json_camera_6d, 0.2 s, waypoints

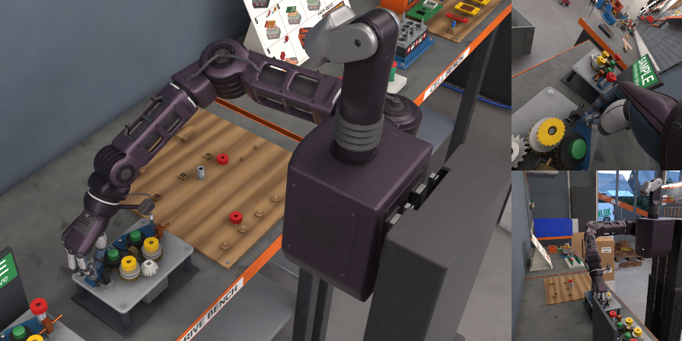R -299 178 1295, -3 75 66, -62 51 -60, 6, tips 12 29 105, 20 46 106, 6 48 105, -8 36 48, -18 35 44. Base. Camera 1990, 3 -75 -67
{"arm": {"position": [-0.299, 0.178, 1.295], "rotation": [0.784, 0.430, -0.448, -0.620, 0.506, -0.600], "gripper": 0.006, "thumb": [0.012, 0.029, 0.105], "index": [0.020, 0.046, 0.106], "middle": [0.006, 0.048, 0.105], "ring": [-0.008, 0.036, 0.048], "little": [-0.018, 0.035, 0.044]}, "base": [0.000, 0.000, 0.000]}

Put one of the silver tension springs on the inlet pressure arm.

{"arm": {"position": [-0.299, 0.183, 1.298], "rotation": [0.784, 0.430, -0.448, -0.620, 0.506, -0.600], "gripper": 0.000, "thumb": [0.012, 0.035, 0.103], "index": [0.019, 0.043, 0.104], "middle": [0.005, 0.043, 0.103], "ring": [-0.008, 0.036, 0.048], "little": [-0.017, 0.035, 0.044]}, "base": [0.000, 0.000, 0.000]}
